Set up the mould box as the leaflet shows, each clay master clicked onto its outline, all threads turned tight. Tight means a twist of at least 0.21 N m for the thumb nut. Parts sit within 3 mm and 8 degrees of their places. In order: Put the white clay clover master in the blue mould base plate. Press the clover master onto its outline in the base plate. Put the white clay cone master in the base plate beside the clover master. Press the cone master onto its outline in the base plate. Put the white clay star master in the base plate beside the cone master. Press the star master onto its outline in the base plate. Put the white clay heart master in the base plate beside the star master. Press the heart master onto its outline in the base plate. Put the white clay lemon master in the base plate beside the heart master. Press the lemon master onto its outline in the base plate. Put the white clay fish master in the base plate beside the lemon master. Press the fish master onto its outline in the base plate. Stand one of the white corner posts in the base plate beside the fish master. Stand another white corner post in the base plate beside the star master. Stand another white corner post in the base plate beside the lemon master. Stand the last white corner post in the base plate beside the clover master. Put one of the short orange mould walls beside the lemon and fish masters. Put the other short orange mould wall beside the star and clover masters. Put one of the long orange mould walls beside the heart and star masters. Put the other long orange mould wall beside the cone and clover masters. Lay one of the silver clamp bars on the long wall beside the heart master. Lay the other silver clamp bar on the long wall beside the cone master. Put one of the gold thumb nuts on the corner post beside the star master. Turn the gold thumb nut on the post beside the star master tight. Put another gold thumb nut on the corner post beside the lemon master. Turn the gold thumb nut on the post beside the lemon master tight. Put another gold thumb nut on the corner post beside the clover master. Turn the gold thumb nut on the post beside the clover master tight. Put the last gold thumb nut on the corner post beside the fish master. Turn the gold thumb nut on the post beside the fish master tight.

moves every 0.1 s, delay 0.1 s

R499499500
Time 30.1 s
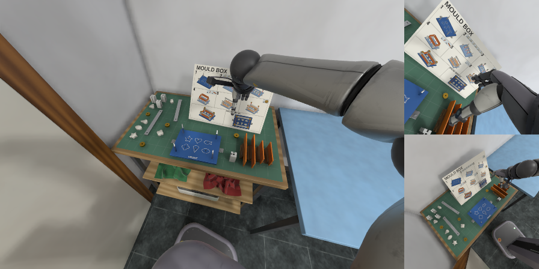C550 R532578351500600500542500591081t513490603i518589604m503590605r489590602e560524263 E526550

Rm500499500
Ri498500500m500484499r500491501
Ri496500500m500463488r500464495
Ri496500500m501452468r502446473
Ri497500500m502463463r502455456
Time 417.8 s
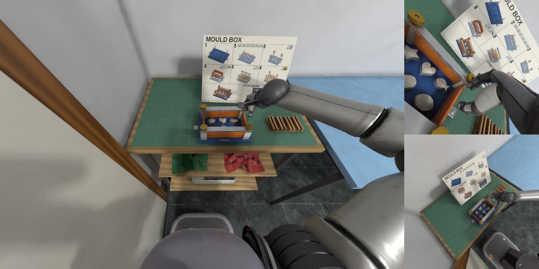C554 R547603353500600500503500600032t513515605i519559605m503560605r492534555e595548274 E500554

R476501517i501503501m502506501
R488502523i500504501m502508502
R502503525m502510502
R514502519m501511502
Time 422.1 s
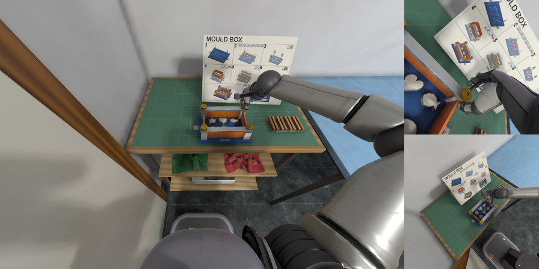C554 R547602363500600500501500600036t513515605i520563605m505564605r492534555e591548279 E500554

R499499499500463500500e511516495
R500499499500450500500
R500499499500442500500
R500499500501437500500
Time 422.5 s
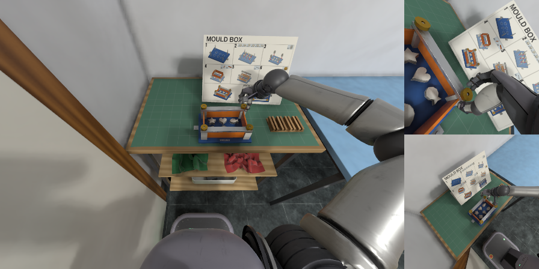C554 R547603363500600498463502593036t513515605i520563605m505564605r492533555e594553278 E500554

R499498501501436501500
R498498500502436501500e482522527
R497498500502444502500
R498499499501455502500t500504500i500496500m500496500
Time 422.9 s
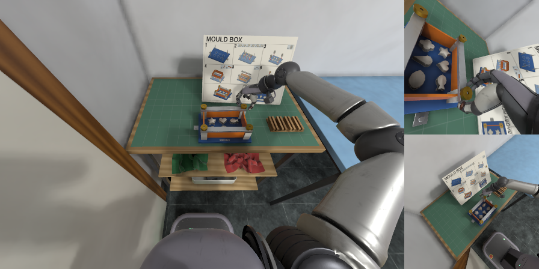C554 R547602363502600499413502550036t513515605i520563605m505564605r492533555e589559285 E500554

R498499499501471501500t500505500i500495500m500495500
Ri500495500m500495500
R499499499501493500500t500504500i500495500m500495500
Rt500504500i500495500m500495500
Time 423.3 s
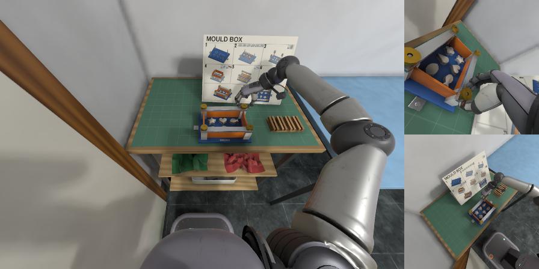C554 R547602363500600500402500520027t513519605i520558605m505559605r492533555e585561289 E500554

Rt500504500i500495500m500495500
Rt500502500i499500500m500499500
Rt501513496i499493498m500494497r500500499
Rt503527490i498487495m499488494r500500498
Rt504536483i498481493m499482492
